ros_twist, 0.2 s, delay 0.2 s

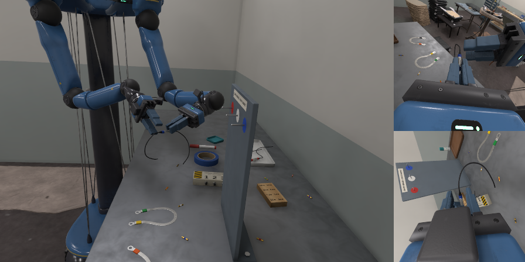R 595 95 227, 87 19 -46, -40 -29 -87, 32. L 602 151 221, 22 -91 -35, -95 -28 13, 9. Base. Camera 1400 -149 520, -84 42 -34, 44 90 5

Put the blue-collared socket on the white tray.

right_twist: {linear: {x: -0.046, y: -0.025, z: 0.030}, angular: {x: 0.00, y: 0.00, z: -0.04}}
right_gripper: {position: 0.072}
left_twist: {linear: {x: 0.041, y: 0.174, z: 0.066}, angular: {x: 0.11, y: -0.08, z: 0.16}}
left_gripper: {position: 0.000}
cmd_vel: {linear: {x: 0.000, y: 0.000}, angular: {z: 0.00}}
